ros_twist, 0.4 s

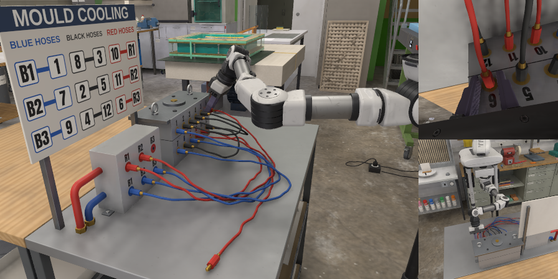R 878 -213 121, 48 2 -88, 0 100 2, 25. Base. Camera 424 891 489, 35 -85 -38, -93 -38 -2

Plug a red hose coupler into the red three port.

twist: {linear: {x: -0.054, y: 0.056, z: 0.098}, angular: {x: 0.00, y: 0.00, z: 0.15}}
gripper: {position: 0.025}
cmd_vel: {linear: {x: 0.000, y: 0.000}, angular: {z: 0.000}}
